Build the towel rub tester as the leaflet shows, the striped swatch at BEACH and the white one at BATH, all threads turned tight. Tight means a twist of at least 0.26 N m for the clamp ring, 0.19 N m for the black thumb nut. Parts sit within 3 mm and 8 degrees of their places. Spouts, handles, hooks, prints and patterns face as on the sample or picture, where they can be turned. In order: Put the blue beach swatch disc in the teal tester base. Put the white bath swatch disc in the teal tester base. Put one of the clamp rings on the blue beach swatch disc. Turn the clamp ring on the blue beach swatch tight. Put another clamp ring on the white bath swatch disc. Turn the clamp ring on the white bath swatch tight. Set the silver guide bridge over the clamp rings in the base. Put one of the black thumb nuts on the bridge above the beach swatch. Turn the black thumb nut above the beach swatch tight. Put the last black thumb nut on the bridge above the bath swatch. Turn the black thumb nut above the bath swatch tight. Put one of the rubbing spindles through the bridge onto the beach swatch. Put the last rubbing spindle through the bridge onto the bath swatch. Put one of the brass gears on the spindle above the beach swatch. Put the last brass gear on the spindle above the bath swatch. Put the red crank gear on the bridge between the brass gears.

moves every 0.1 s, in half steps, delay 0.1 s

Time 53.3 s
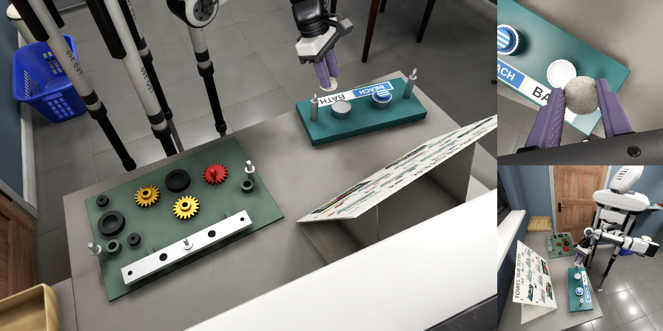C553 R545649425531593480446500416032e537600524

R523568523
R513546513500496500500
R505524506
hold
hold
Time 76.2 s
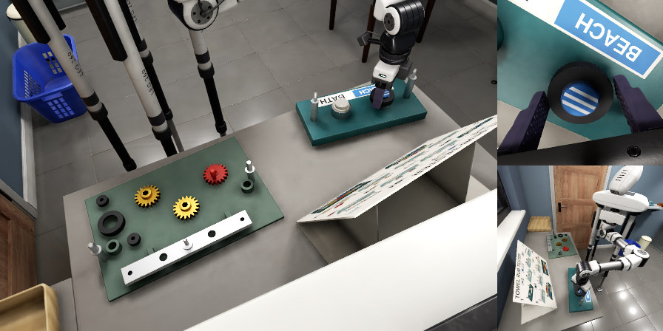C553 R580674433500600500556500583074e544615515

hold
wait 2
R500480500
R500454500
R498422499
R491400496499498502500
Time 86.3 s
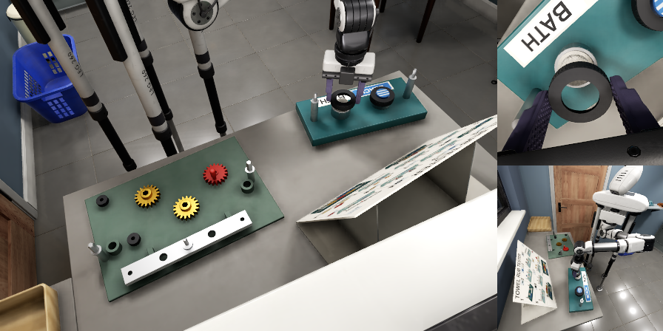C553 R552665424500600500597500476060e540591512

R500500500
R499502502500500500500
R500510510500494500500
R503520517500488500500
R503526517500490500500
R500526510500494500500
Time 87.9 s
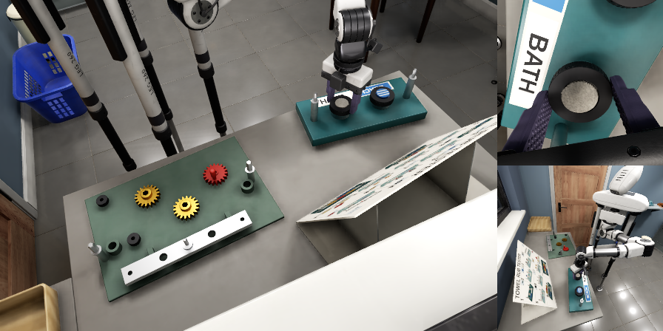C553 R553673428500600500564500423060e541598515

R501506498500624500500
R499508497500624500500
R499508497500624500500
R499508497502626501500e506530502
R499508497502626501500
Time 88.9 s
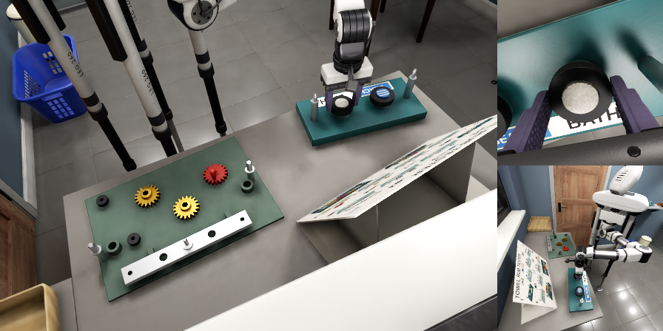C553 R553673427500600500400500494060e543608516

R497508498501626503500
R497508498502624501500
R496508499501624503500
R496508499501626503500
R497508501501626503500
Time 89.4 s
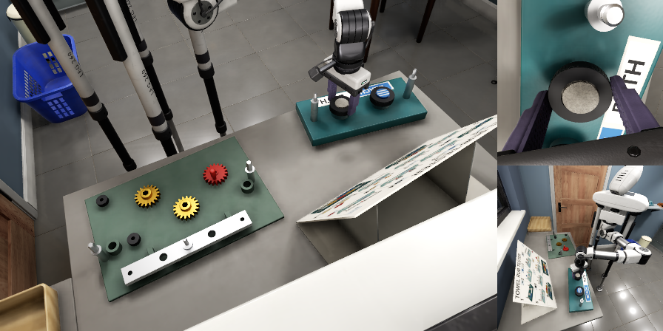C553 R552673427501600500450501587060e543611517

R497508501501626503500e502520501
R497508501501626503500e502520501
R497508501502626501500e502518501
R497508501502624501500e502516497
R497508501502622501500
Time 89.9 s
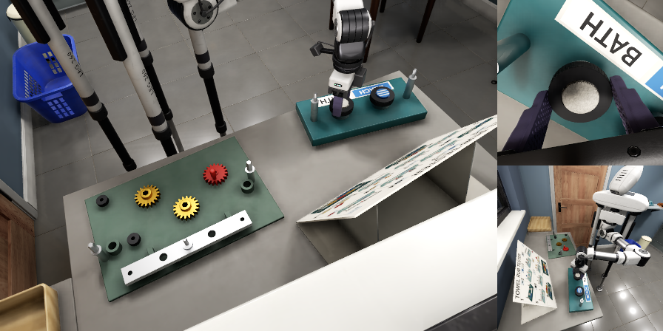C553 R552673427501600499556501583060e543615517

R497508501502606501500
R497508501502582501500
R497508501502548501500
hold
hold
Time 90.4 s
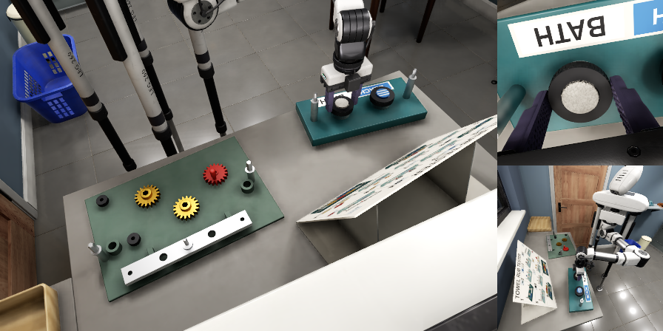C553 R553673428500600499596500527060e543617517

hold
R497506501502502501511
R497504501502496501500
R497504501502472501500
R500504500501442498500
R501502498501412498500
R501500498500390500500
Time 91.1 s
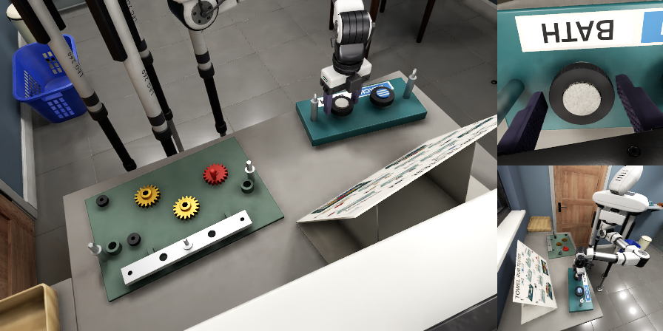C553 R552674428500600500589500546071e543616517

R501500498500380500500e500494500
R500500500500380500500
R500500500500380500500
R500498500500378500500
R500500500500378500500e499492502
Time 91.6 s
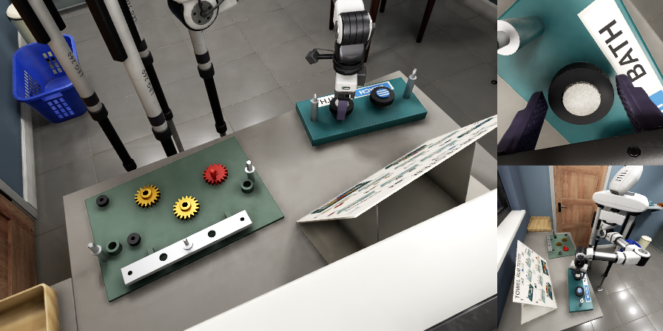C553 R552674427500600500507500600071e543614517

R500500500500378500500
R500500500501378498500
R502500501501380498500
R500500500500380500500
R500500500498378499500e498494503
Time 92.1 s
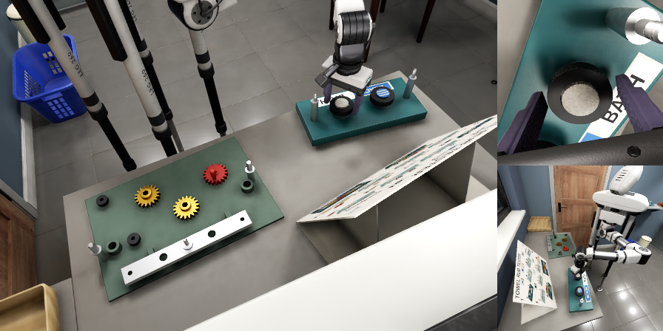C553 R552674427500600500415500552071e543610516

R500500500500378500500
R500500500500378500500
R500500500500380500500
R500500500501380498500
R500500500501378498500
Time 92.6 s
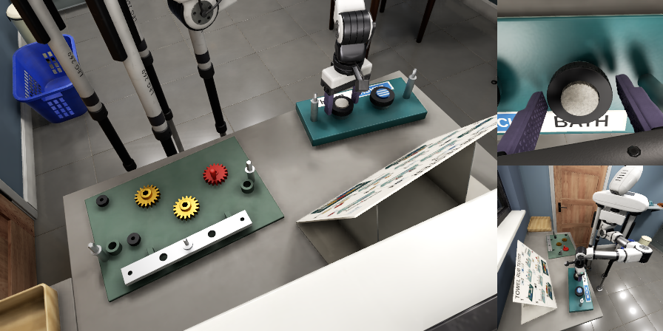C553 R552674427500600500414500448071e542607516

R501498498500378500500
R500500500498378499500e497488501
R502500501501380498500
R500500500500380500500
R501500498498378499500
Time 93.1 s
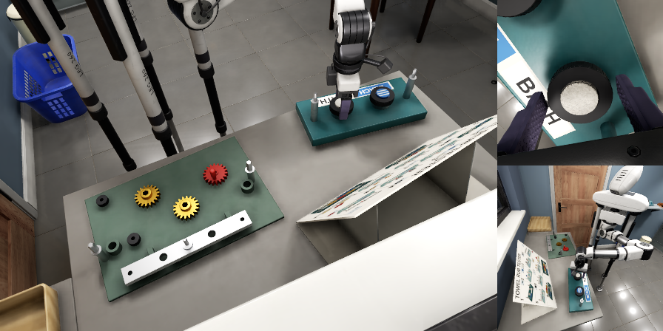C553 R552674428500600500506500400071e542603516

R500500500500378500500
R500500500500382500500
R500500500500398500500
R500498500500420500494
R500498500500454500500
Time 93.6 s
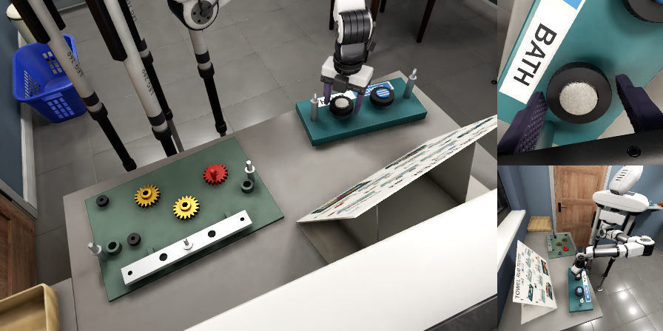C553 R553674427500600500589500455071e541596515

R500500500
R500502500500498500494
R500500500500500500494
R500500500500500500494
hold
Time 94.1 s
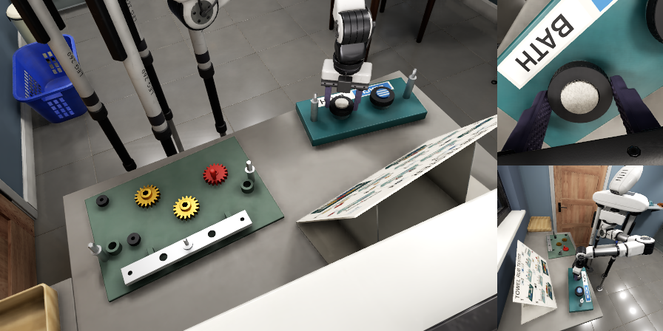C553 R552673427500600500597500474061e540595514

R501500498500502500494
R501500498500506500500
R500500500500528500500
R500500500500556500500e504520505
R500500500500584500500
R500500500500602500500
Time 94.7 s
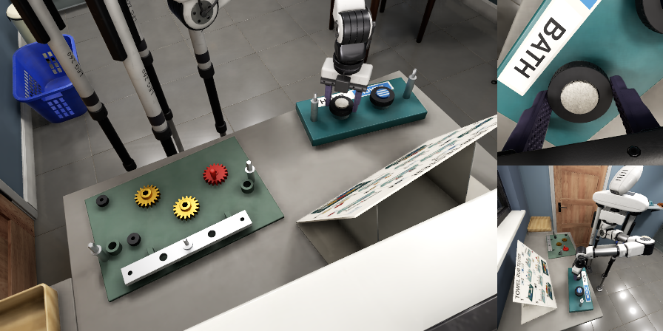C553 R552673427500600500589500455060e541597515

R500500500500612500500
R500502500500614500500
R501502498500614500500
R501502498500614500500
R501502498500614500500
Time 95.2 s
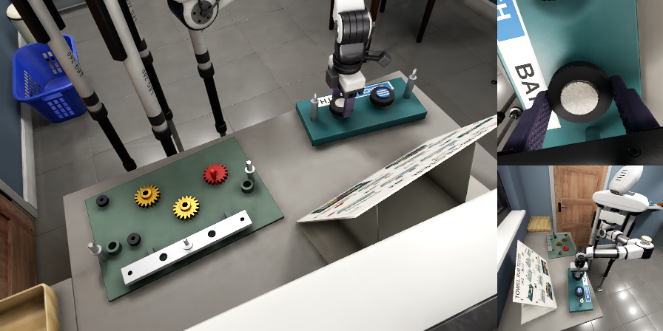C553 R552673427500600500513500401060e542602516

R500502500500614500500
R501502498500614500500e504526501
R501502498502614501500
R501502498500614500500
R501502498500614500500
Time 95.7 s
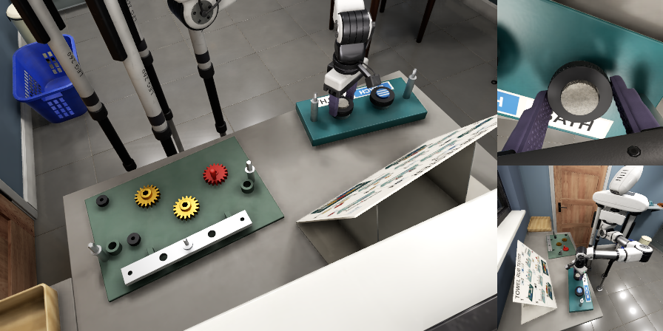C553 R552674428500600500422500437060e542607516

R501504498500614500500
R499506497500614500500
R498508499500614500500
R498510499499616502500
R498510499501616503500
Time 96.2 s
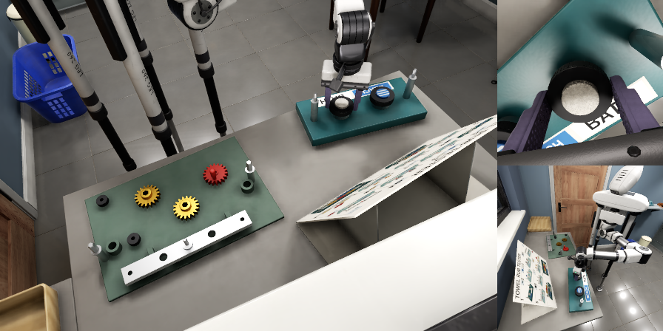C553 R553674428500600500406501533060e543610517

R498510499502614501500
R498510499502614501500e503520499
R498510499501614503500
R498512499501614503500
R498512499502614501500
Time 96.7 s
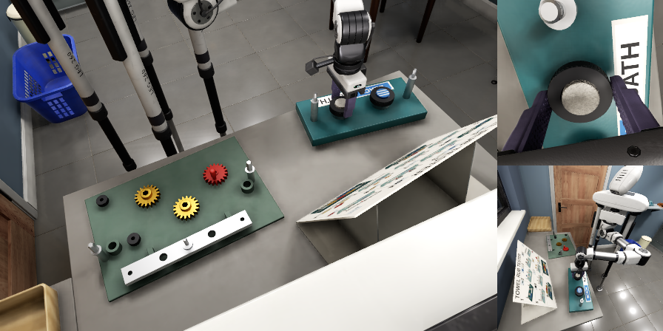C553 R553674427501600499480501598060e543614517

R498514499502614501500
R498516499502612501500
R498518499502598501500
R498520499502576501500
R498520499502544501500
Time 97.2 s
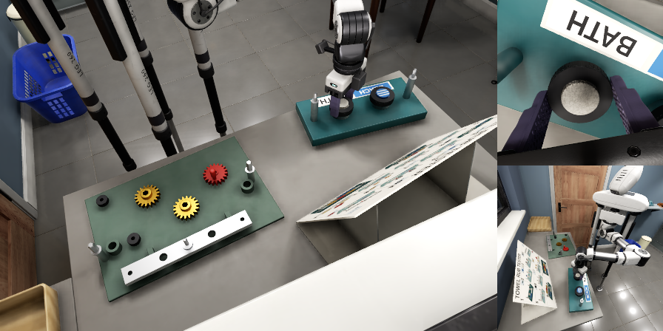C553 R553674427501600499569500572060e543615517

hold
hold
hold
R498508499499502502514
R498500499
hold
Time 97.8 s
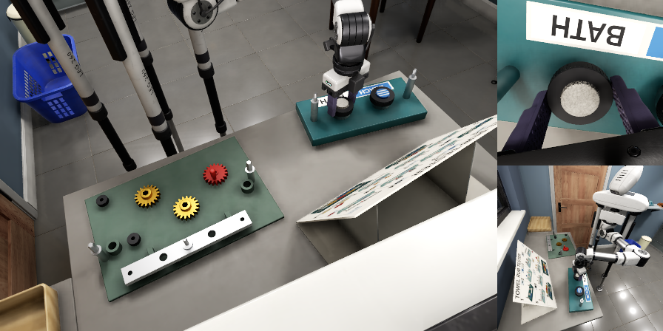C553 R553674427501600500582500558060e543616517

hold
hold
hold
hold
hold
R499478502500500500494
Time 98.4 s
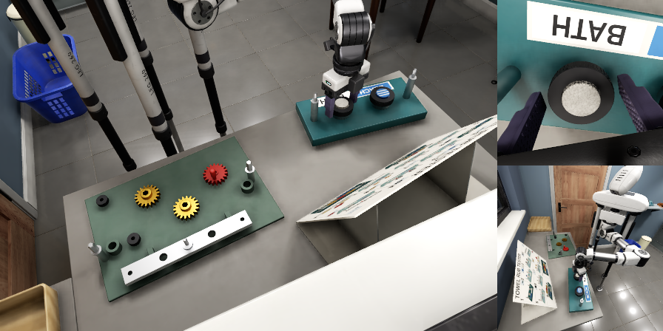C553 R552674427500600499582500557074e543616517

R498454499
R488434489500494500500
R472430474500488500500
R446448448502476501494
R424474426500466500500
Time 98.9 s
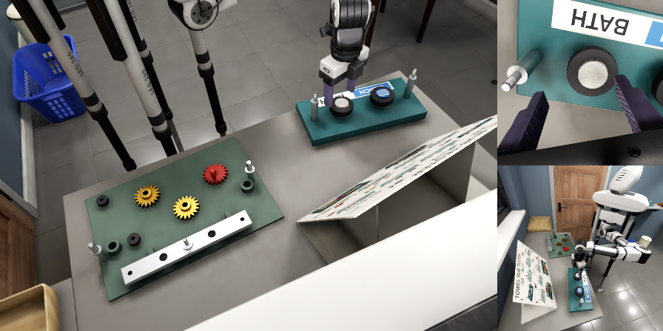C553 R549661424500600499579500562063e543609515

R410490412500458500494
R404496407500456500500
R402498406500456500500
R400498405500456500500
R402498406500456500500
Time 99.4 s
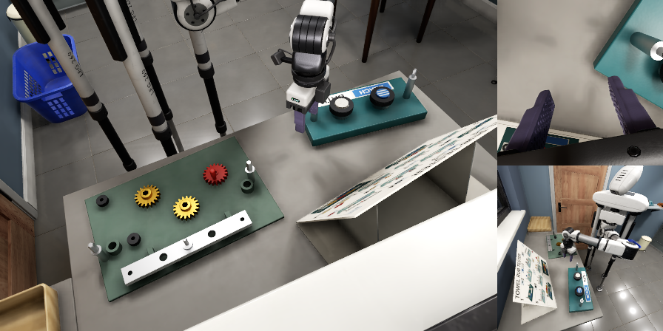C553 R525659401500600500550500586056e549601490

R402500406497456501500
R401500408497456501500
R402500406500456500500
R402502406500458500500
R402504406497460501500
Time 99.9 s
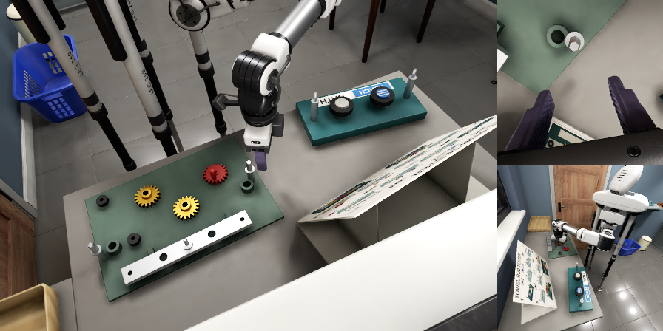C553 R499659377500600501513499599056e546595457

R401504408497460501500
R401504408499460502500
R401508408500460500500
R405512408498462499500
R412522416498464499500
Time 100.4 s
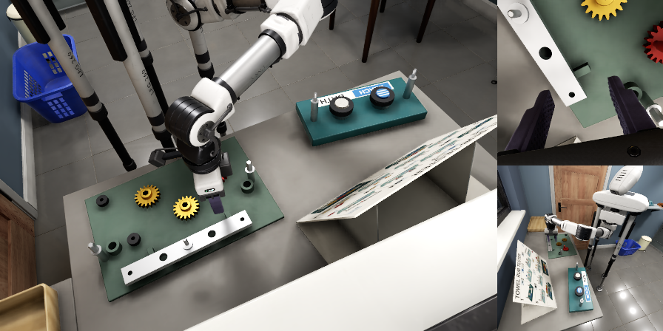C553 R473660353500600501478499597056e530593426

R424532426497468501500
R445536445497476501500
R466532465497484501500
R486518485
hold
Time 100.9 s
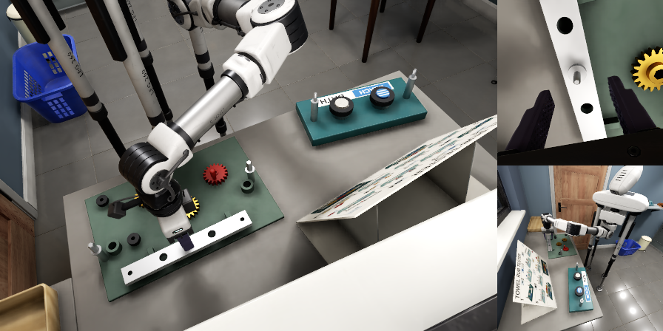C553 R458668338500600500457500590056e514598408

R502500501500500500500
hold
R501504498
R501516498
R501530498
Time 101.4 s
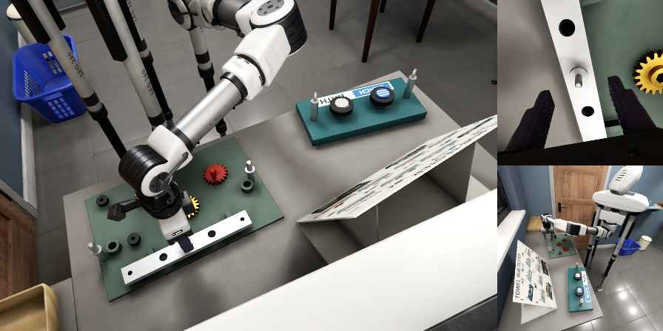C553 R458668338500600500456500590056e514598407

R501546498
R501554498
R500548500
R500534500
R500518500
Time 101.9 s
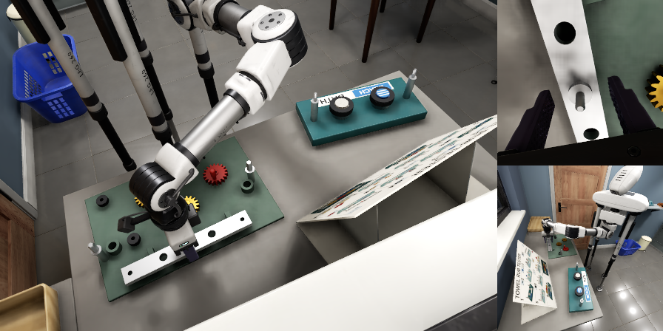C553 R458680338500600500456500590056e514604406

hold
hold
R500500500500502500460
R500500500500502500460
R500500500500500500460
hold
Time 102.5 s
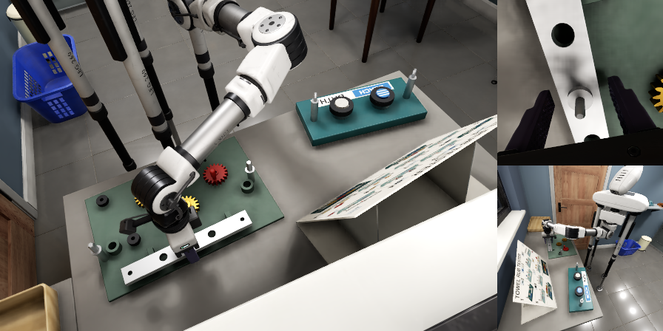C553 R458681337500600500457500590056e514605406

hold
R500500500500500500460
R500500500500500500490
R500500500500500500490
R500500500500500500490
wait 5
R500478500
R502456501
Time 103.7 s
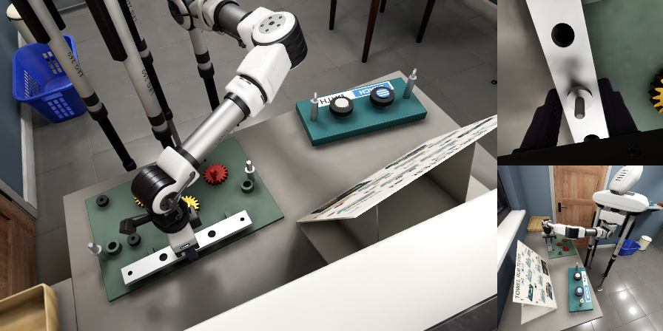C553 R458681338500600500457500590038e514605406

R511436515
R527432535500502500500
R550444561500504500500
R569460584500506500500
R579470598500506500500
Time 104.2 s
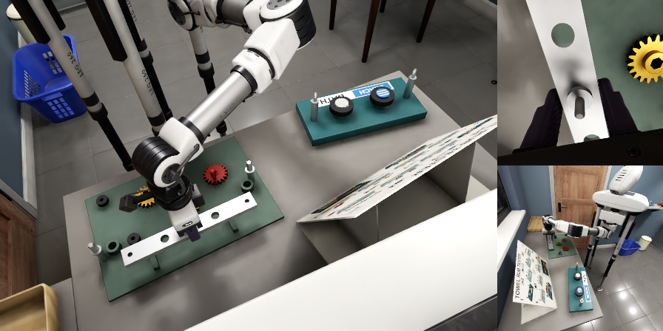C553 R464668344500600500458500591038e520597413

R582470603502508501500
R581470604502508501500e576502612
R583468605502506501500e569516615
R584470604503506499500
R584468604501506498500
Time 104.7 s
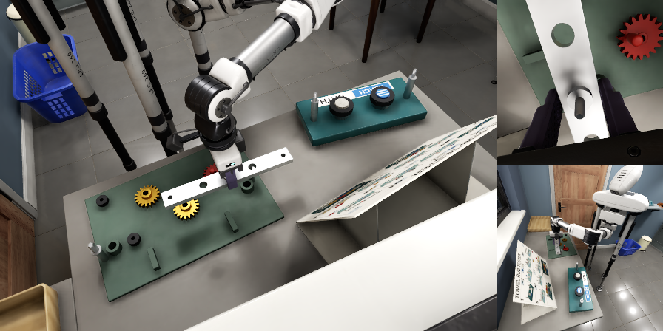C553 R484660371500600499464501593038e540594441

R584468604500506500500
R583468605502506501500
R584470604502506501500
R584468604502506501500
R584468604500506500500
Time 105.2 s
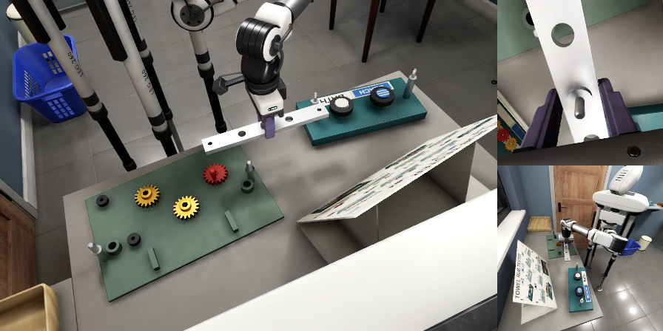C553 R506653397500600500470500595038e548594477

R583470605500506500500e477508640
R583472605500506500500e466508634
R583476605502506501500e460516625
R579494598502506501500
R571514587500504500500
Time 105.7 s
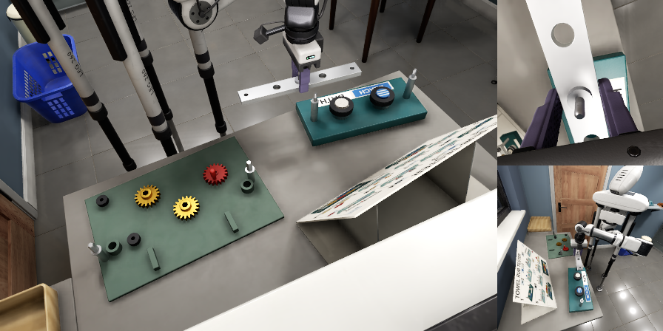C553 R527646424500600499475501597038e542597512

R552524565500504500500
R532524541
R516514519
hold
hold
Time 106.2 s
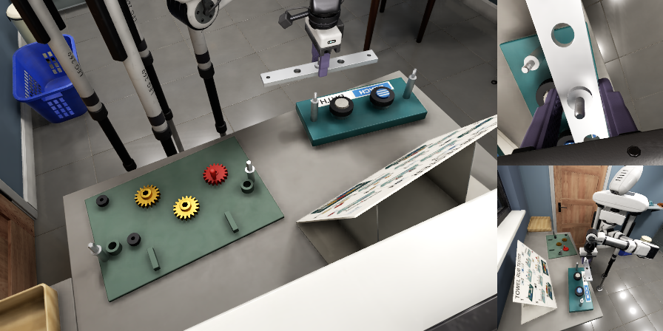C553 R538651439500600500478500598038e535605528

hold
R509500497
R521502495
R526502494
R526500494
R527500492
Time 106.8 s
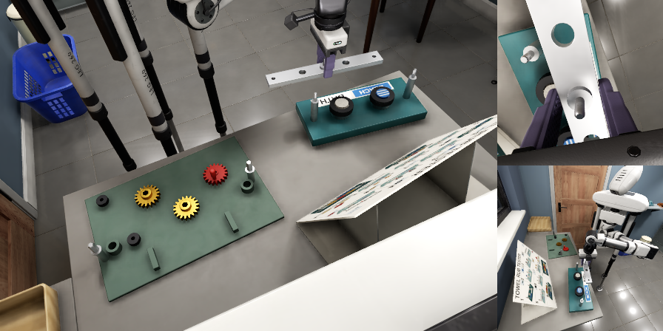C553 R542651438500600500478500598038e536605527

R527502492501500498500
R527502492
R527502492
R527500492
R526502494
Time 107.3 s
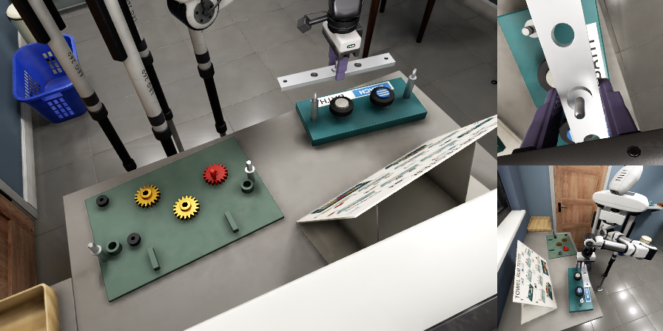C553 R549652436500600500478500598038e538606524

R527500492
R527502492
R527502492
R526502494
R526500494
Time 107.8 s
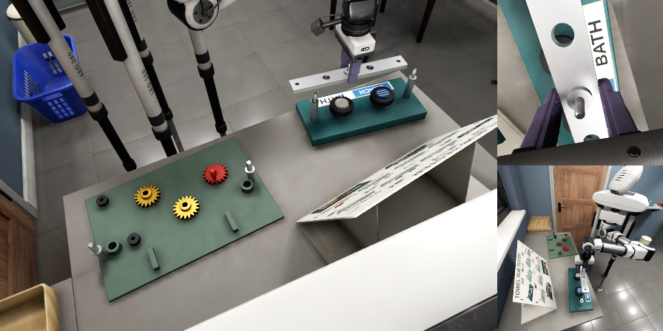C553 R556653434500600500478500598038e540607521

R529500493
R527500492
R526502494500498500500
R523502494
R521502495
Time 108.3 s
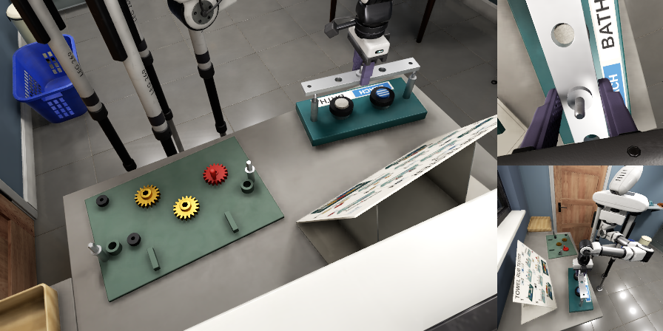C553 R564654432500600500478500597038e542607518

R512506496
R504512498
R500516500
R500516500
R500510500
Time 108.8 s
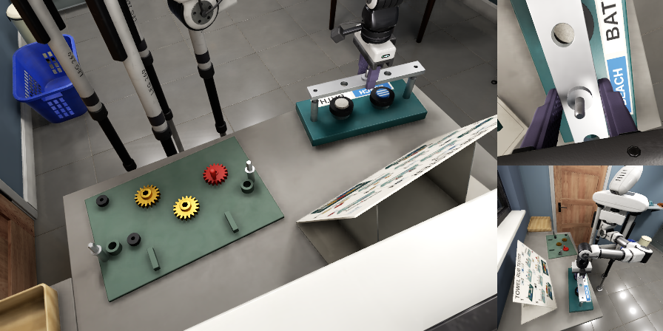C553 R566657431500600500477500597038e542609517

R503504499
R502500501
hold
R498498503
hold
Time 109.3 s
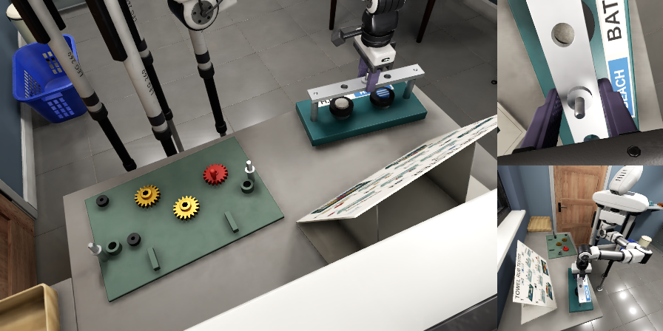C553 R567659431500600500477500597038e543610517

R496498502
R497498501
R498498499
hold
R501498498
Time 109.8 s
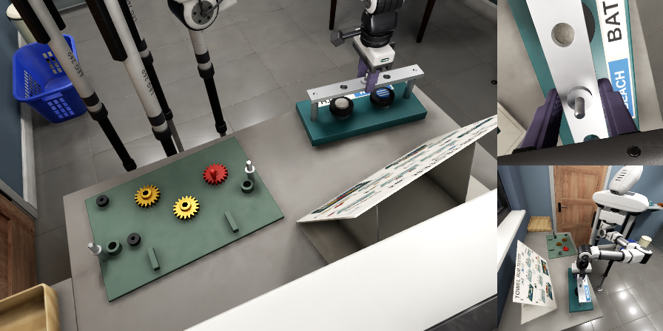C553 R567659431500600500477500597038e543610517

hold
R500500500
R499502502
R499506502
R499508502
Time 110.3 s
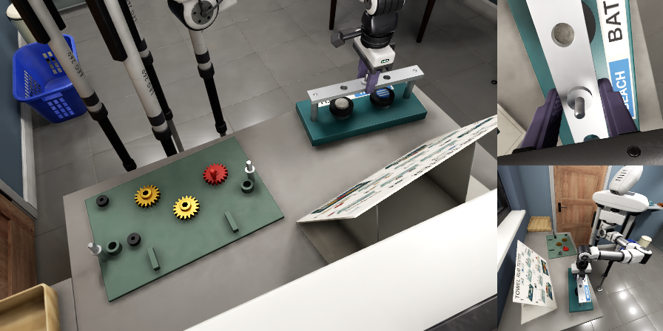C553 R567660431500600500477500597038e543610517

R500508500
R500506500
hold
hold
R499502502500500500514
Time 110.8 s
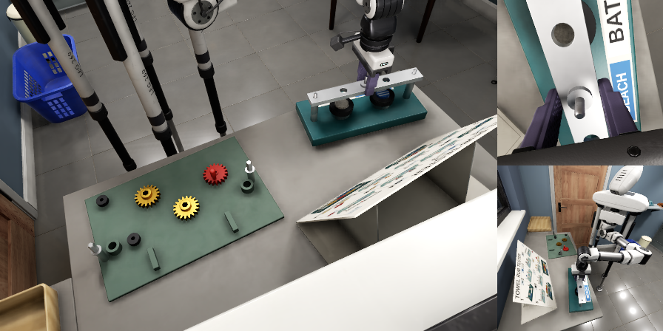C553 R567662431500600500477500597038e543611517

hold
hold
R500502500
hold
hold
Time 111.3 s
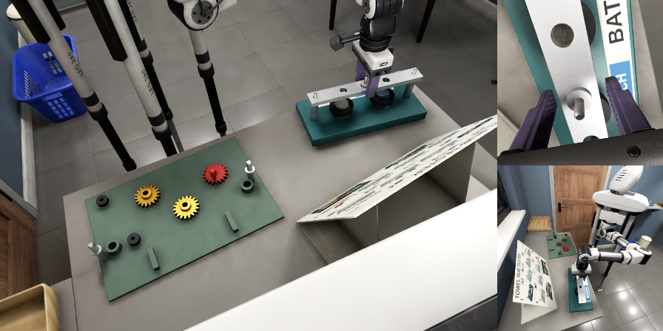C553 R567662431500600500477500597052e543611517

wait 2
R500478500500500500495
R498454499
R491428496
R478418493500498500500
R452432482500494500500
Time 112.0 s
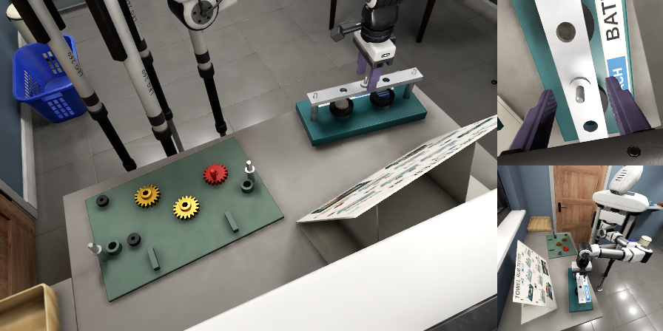C553 R566654431500600500477500597052e542607516

R423460471499490502500
R398488462499488502500
R384506457500486500500
R376514454500486500500
R376516454500486500500
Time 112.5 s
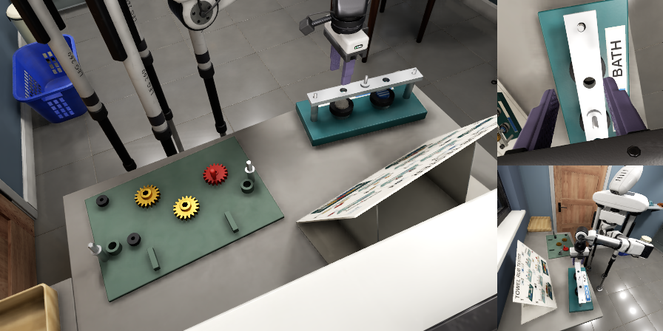C553 R545645423501600500469500595047e543599512

R376516454499486502500
R376516454499486502500
R375516453499486502500
R376516451500486500500
R375516453502486501500e515500382
